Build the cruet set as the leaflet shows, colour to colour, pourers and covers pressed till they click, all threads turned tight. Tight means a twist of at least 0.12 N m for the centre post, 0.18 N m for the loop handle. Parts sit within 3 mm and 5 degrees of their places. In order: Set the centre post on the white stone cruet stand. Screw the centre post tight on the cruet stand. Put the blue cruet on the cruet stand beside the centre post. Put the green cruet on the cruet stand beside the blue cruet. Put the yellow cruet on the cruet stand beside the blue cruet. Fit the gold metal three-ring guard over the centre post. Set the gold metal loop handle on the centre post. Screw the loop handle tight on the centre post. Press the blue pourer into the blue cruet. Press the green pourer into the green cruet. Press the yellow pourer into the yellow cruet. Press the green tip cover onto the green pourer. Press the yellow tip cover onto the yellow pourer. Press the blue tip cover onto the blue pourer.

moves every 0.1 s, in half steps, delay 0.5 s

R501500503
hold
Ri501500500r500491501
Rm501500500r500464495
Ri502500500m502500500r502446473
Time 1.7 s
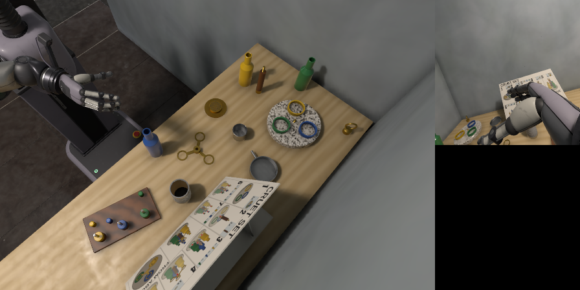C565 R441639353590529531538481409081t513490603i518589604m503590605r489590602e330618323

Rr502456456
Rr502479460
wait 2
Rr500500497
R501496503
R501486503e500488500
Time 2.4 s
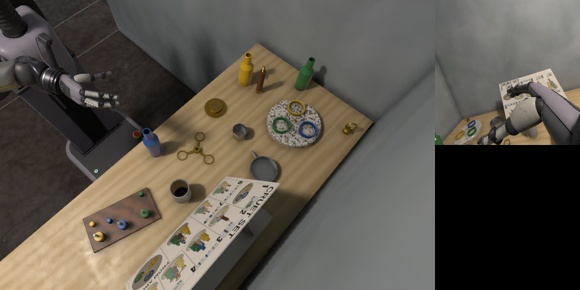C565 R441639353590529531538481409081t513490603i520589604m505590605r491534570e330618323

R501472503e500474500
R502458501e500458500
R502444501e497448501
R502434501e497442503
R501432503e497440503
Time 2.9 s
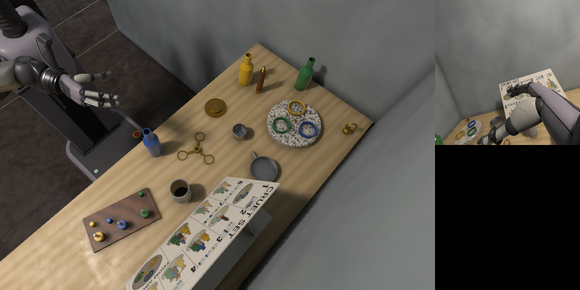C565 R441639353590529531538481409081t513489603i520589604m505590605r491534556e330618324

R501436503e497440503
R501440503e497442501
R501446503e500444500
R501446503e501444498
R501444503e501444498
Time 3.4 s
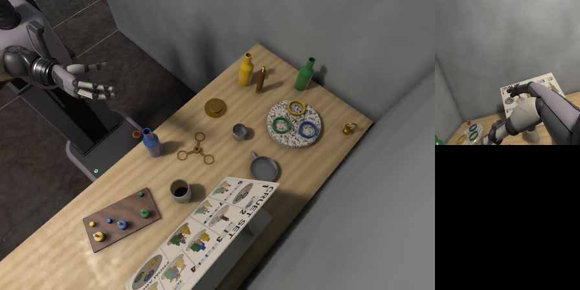C565 R441628353590529531538481409081t513489603i520589604m505590605r491534556e330608324

R501442503e500444500
R501444503e500444500
R501442503e500444500
R501442503e500444500
R501444503e500444500
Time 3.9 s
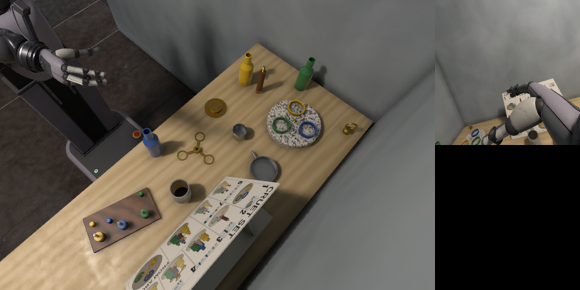C565 R441616353590529531538481409081t513489603i520589604m505590605r491534556e330596324

R501446503e500444500
R501448503e501446498
R501456503e503448497
R501468503e504458495
hold
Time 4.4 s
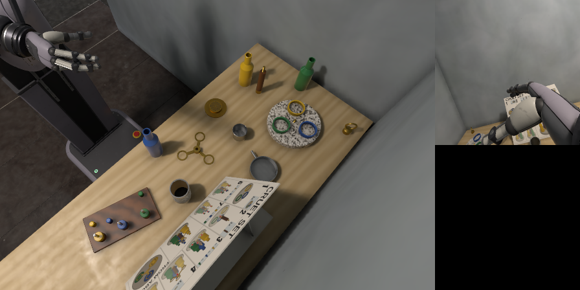C565 R441605353590529531538481409081t513489603i520589604m505590605r491534556e330585324

R502492501
hold
hold
hold
hold
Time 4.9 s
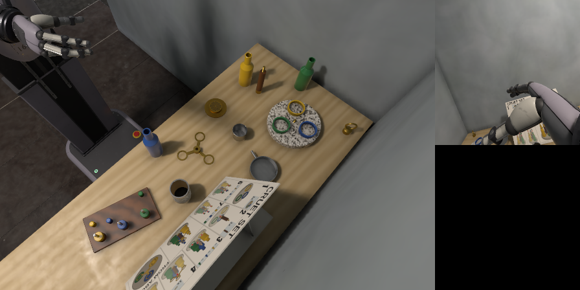C565 R441597353590529531538481409081t513489603i520589604m505590605r491534556e330576324

B503501504
B511503513
B521506525
B531510537
B540513548
B547516557
B553518565
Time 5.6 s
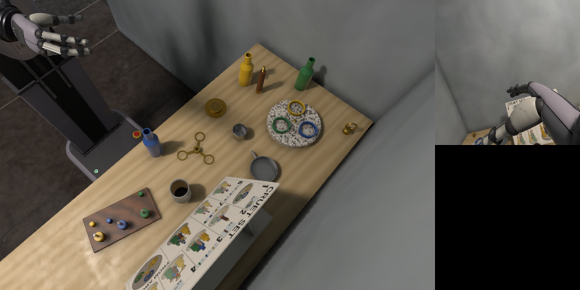C565 R441597354590529532538481410081t513489603i520589604m505590605r491534556e333576322

B558520571
B562522575
B564523578
B564523579
B563523577
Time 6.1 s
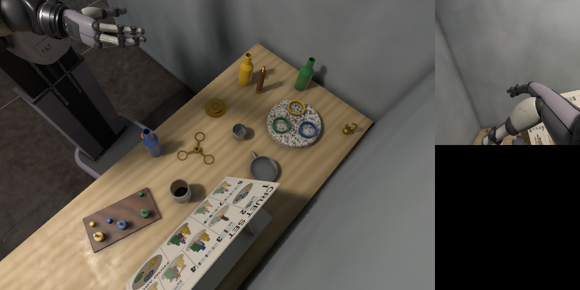C565 R471597362583529547553481417081t513489603i520589604m505590605r491534556e373575313

B560521573
B555519568
B549517561
B543515552
R492496503 B535511542
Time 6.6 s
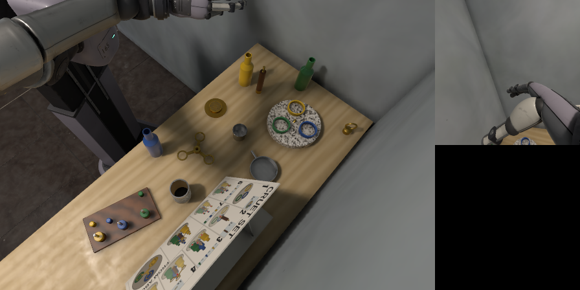C565 R516597387567529568574481436081t513489603i520589604m505590605r491534556e436575312

B526508531
B515505519
B506502507
hold
hold
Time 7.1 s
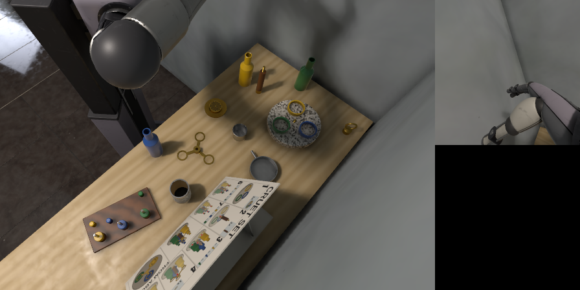C565 R546597416549529582587481454081t513489603i520589604m505590605r491534556e481576324

hold
hold
hold
hold
hold
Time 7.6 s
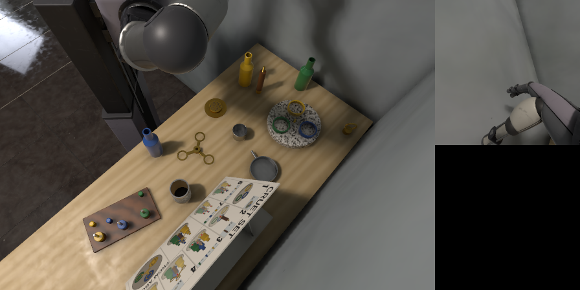C565 R549597423546529584589481458081t513489603i520589604m505590605r491534556e488576326

R498496499
R497496497497498501500t500501500i500498501e499512487
R497512490489492507500i500499501m500498500
R495536485481484510500t500503501i500497501m500496500
R494556481473478513500
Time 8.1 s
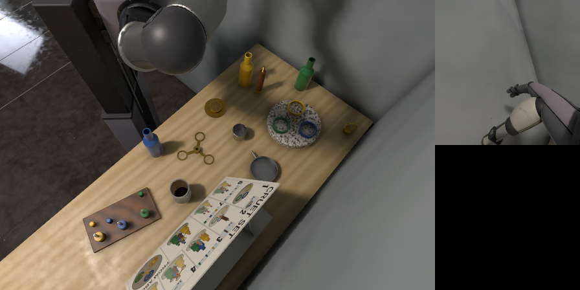C565 R550597423546529584589481458081t513489603i520589604m505590605r491534556e488576326

R494570481471474515500t500504501i500498500m500497500e489532466
R494576483466472515500t500507502i500501500e490528470
R496578483465472514500t500516503i500497501m500495501r500500498e493522478
R496578483465470513500t500502500i500500499m500497500r501500500e496520483
R495578485463470512500t500500499i500500499m500496500e500514489
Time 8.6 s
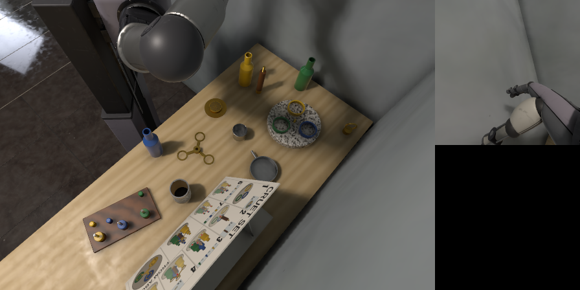C565 R549600421540536584591482464081t513491604i520585606m505587605r491534556e487579322

R495580485464470510500i500501499r500500501
R495580485463470507500t500500499i501502499m500497500
R495580485462470505500i501503499
R495580485461470502500t500503500i501501499m500496500
R495580485461470500500t500511501i500502500m500495500r500500499
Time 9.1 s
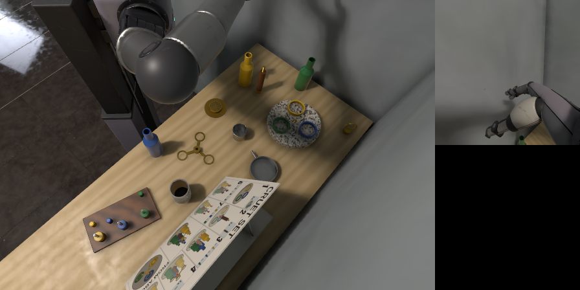C565 R548616417520558579598485486068t513501606i519581607m505582606r492534555e485584318

R495580485461470500500t500502500i500506498m500497500r500501500
R492580486460468498500t500502500i500498498m500498500r500500501e521474536
R492580486461468496500t500500499i500495498m500497500r500500501
R492582486462468494500i500492499
R493582489462468492500t500508499i500501500m500494499r500500499
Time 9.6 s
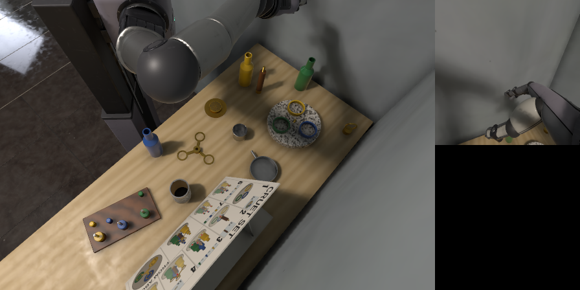C565 R546633413502577564599489510064t513501605i520578607m505578605r492534555e486581321

R493584491462468492500t500502500i500497500m500497500
R493584491463468490500t500508500i500494500m500496500
R492584493464466488500t501520497i499485499m500490498r500500498
R493584495463466484500t500502500i500496500m500497500r500500501
R494584498464466482500t500502500i500498500m500497500r500500501
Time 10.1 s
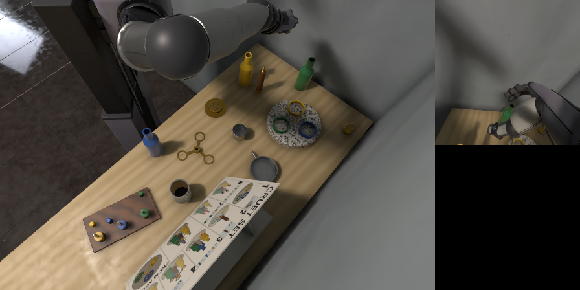C565 R545649409492591541594493533055t513506605i520574605m505573605r492534556e491577328

R496582500468468483500t499491501m500503501e558546516
R496572500475476486500e550548510
R497558501485484490500
R497538501
R497518501497496497500
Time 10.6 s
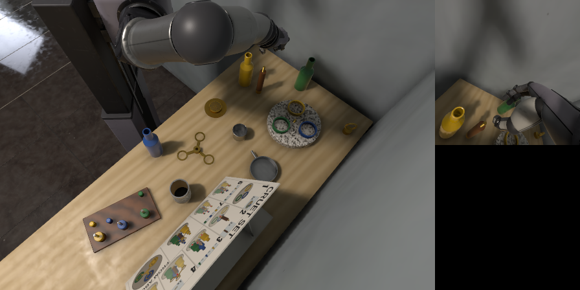C565 R543667406493599515584497555034t513519604i519566605m505565604r492534555e502579334

hold
hold
hold
hold
R499500502
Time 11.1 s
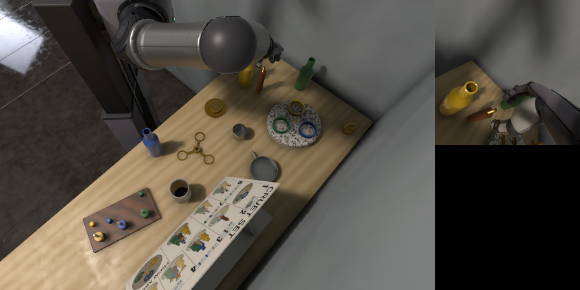C565 R543679405500600501575500566042t512512604i520567605m505567605r492534556e509587335

R499508504
R499522504
R498536506t500503500i500499500m500499500
R498550506t501509499i500496499m500496499r500500499
R499554504t500501500i501500500m501500500r500500499
R499552504t500506500i500497500m500497500
R499546502t500501501r500500501
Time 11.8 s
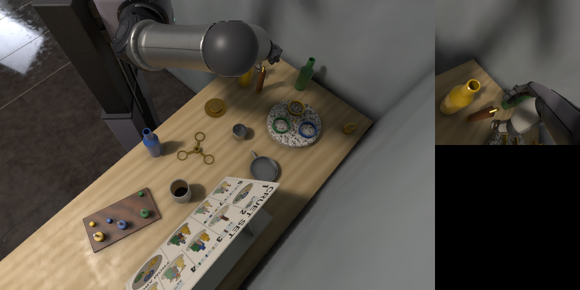C565 R543681405500600500575500566042t512512604i520567605m505567605r492534556e510588335

R499542502t500502500i500495500m500496500r500500501
R499532502t500502500i500498500m500499500
Rt501509498i500496499m500496499r500500498
Rt500502500i500499500m500499500r500500499
Rt500507499i500496500m500496500r500500499
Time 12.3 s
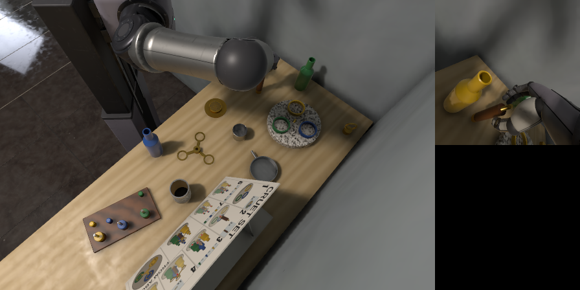C565 R543691406500600500575500566033t513518604i520563605m505564605r492534555e515598334

Rt499501501m500497501r500500501
Rt499502500i500496500m500496500
Rt500502500i500496500m500496500
Rt500503500i500496500m500495500
Rt500498500i500501500
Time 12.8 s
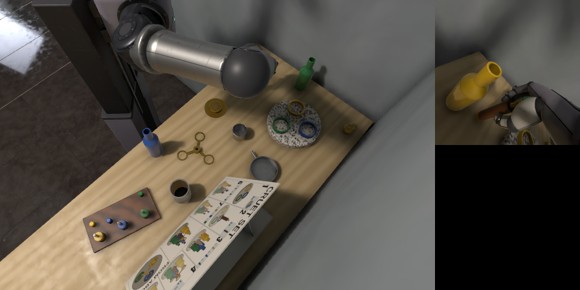C565 R543695406500600500575500566024t513523604i520559605m505560605r492534554e516602334

Rm500495500
Rt501506498i500497499m500499499
Rt501514496i499493498m500497498r500500498
Rt501512497i499495499m500499499
Rt500508499r500500497
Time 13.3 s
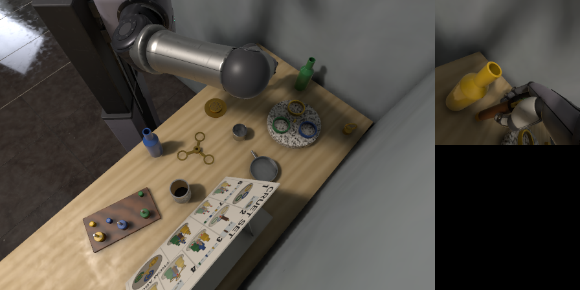C565 R543695406500600500575500566018t513524605i520555605m505554605r492534555e516602334

Rt501509498i499495499m500496498
Rt501510497m500495498r500500498
Rt501511497i500494499r500500498
Ri499493498m500494498r500500498
Rt501512496r500500498
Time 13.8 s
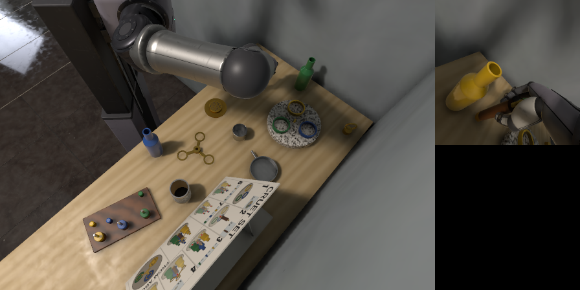C565 R543695406500600500575500566016t513526604i520555605m505554605r492534553e516602334

Rr500500498
Rr500501498
Rt501513496r500501498
hold
Rr500501499
Ri499493498m499494497r500501499
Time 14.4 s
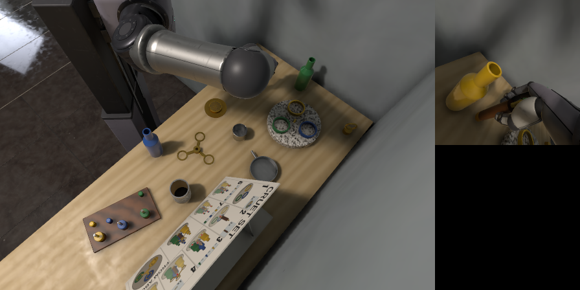C565 R543695406500600500575500566015t513526604i520554605m506554605r492534549e516602334

R499498504t502514495
Rm499493497
Rt502515495i499492498
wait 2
R499482502t501515495e494488498
R501466498500502500500e486472497
R513446483500514500500e474456490
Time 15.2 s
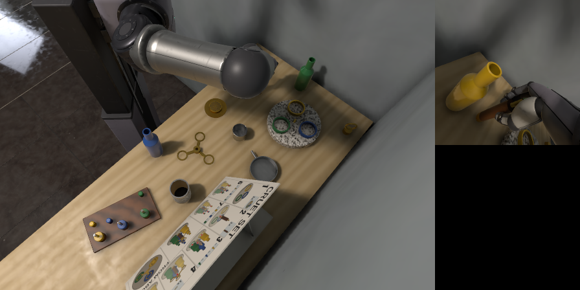C565 R543695406500600500575500566015t513526604i520554605m505554604r492536547e516602334

R526436465500528500500e463450484
R542438445500540500500e458452476
R554446431500546500500e458462476
R560456422500550500500e461470474
R563462419499550502500e465476478
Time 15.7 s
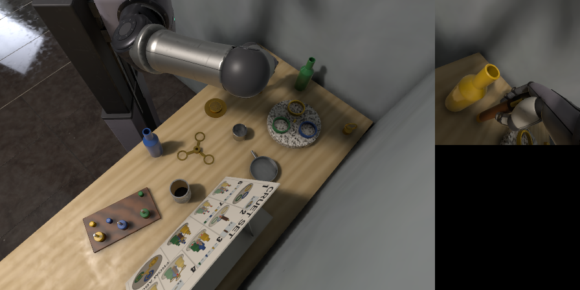C565 R543692406500600500575500566015t512527604i520554605m505554605r492536547e515598333

R563464419498550499500e470480482
R565464418498550499500e475484486
R565468418498552499500e480486490
R565472418500550500500e486492492
R558492426500546500500
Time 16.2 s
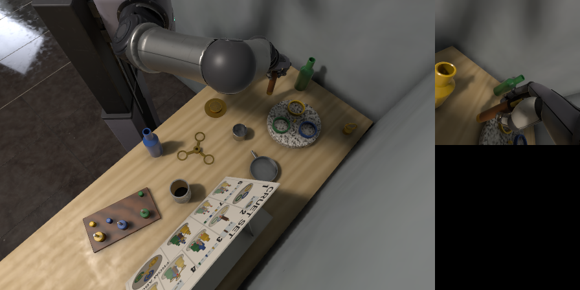C565 R552681394500600501591499542015t512527604i520554605m505554605r492536547e506591328

R547512439500540500500
R530528460498528499500
R517534479
R507532494
R500528500
